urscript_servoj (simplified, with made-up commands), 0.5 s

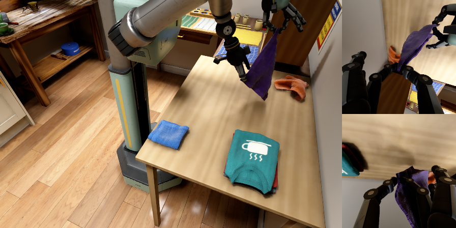R joints 129 6 -114 124 -63 -7 104, 484 10 981, 50 5 -86, -18 98 -5, 0, tips 0 -11 146, 23 78 145, 0 7 148, -23 77 145. L joints 147 15 -117 101 -73 28 167, 554 90 1174, 38 10 -92, -92 6 -38, 0, tips 0 8 145, 23 -78 145, 0 -7 148, -23 -86 142. Torso joints 675. Base. Camera 485 -833 1508, -27 66 -70, 92 39 1
right: servoj([2.2532, 0.1039, -1.9899, 2.1646, -1.1057, -0.1150, 1.8225])
right: rq_move(254)
right: set_thumb([0.000, -0.011, 0.146])
right: set_index([0.023, 0.078, 0.145])
right: set_middle([0.000, 0.007, 0.148])
right: set_ring([-0.023, 0.077, 0.145])
left: servoj([2.5661, 0.2641, -2.0445, 1.7589, -1.2824, 0.4961, 2.9146])
left: rq_move(255)
left: set_thumb([0.000, 0.008, 0.145])
left: set_index([0.023, -0.078, 0.145])
left: set_middle([0.000, -0.007, 0.148])
left: set_ring([-0.023, -0.086, 0.142])
set_torso([0.675])
set_base([0.000, 0.000, 0.0000])

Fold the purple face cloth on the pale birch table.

right: servoj([2.3296, 0.2764, -2.0063, 2.2506, -1.0502, -0.0111, 1.4399])
right: rq_move(255)
right: set_thumb([0.000, 0.014, 0.132])
right: set_middle([0.000, -0.030, 0.123])
left: servoj([2.5542, 0.4354, -2.0001, 1.8874, -1.2265, 0.4941, 2.9306])
left: set_thumb([0.000, -0.017, 0.132])
left: set_middle([0.000, 0.029, 0.123])
set_base([0.000, 0.000, 0.0001])
